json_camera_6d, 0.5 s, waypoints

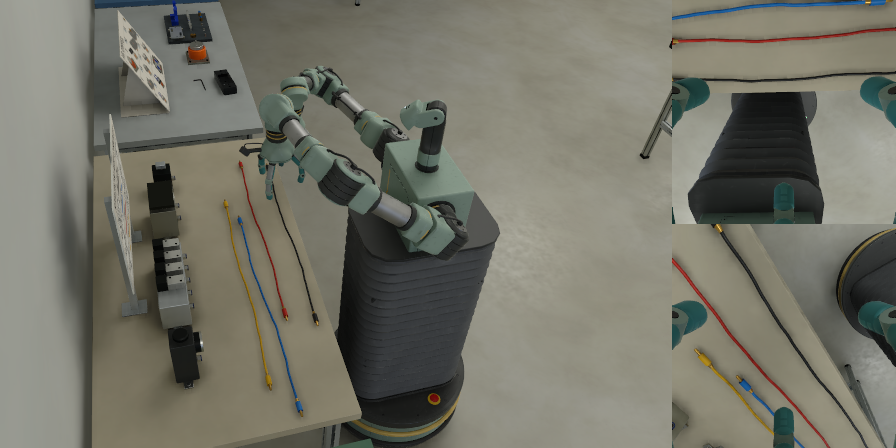R -158 -244 2055, -13 69 72, 68 59 -44, 116, tips 0 -67 147, 57 33 147, -57 33 147. L -166 -122 1761, -5 74 67, -70 -51 50, 116, tips 0 67 147, 57 -33 147, -57 -33 147. Base. Camera 1400, 6 -74 -67
{"right": {"position": [-0.158, -0.244, 2.055], "rotation": [0.727, -0.428, 0.537, 0.675, 0.589, -0.444], "gripper": 0.116, "thumb": [0.000, -0.067, 0.147], "index": [0.057, 0.033, 0.147], "middle": [-0.057, 0.033, 0.147]}, "left": {"position": [-0.166, -0.122, 1.761], "rotation": [-0.713, 0.442, -0.544, -0.699, -0.507, 0.504], "gripper": 0.116, "thumb": [0.000, 0.067, 0.147], "index": [0.057, -0.033, 0.147], "middle": [-0.057, -0.033, 0.147]}, "base": [0.000, 0.000, 0.000]}

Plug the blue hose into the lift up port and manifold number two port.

{"right": {"position": [-0.189, -0.202, 2.031], "rotation": [0.793, -0.370, 0.485, 0.591, 0.660, -0.464], "gripper": 0.081, "thumb": [0.000, -0.054, 0.147], "index": [0.038, 0.022, 0.147], "middle": [-0.038, 0.022, 0.147]}, "left": {"position": [-0.166, -0.123, 1.760], "rotation": [0.361, 0.642, -0.677, -0.931, 0.208, -0.300], "gripper": 0.081, "thumb": [0.000, 0.054, 0.147], "index": [0.038, -0.022, 0.147], "middle": [-0.038, -0.022, 0.147]}, "base": [0.000, 0.000, 0.000]}
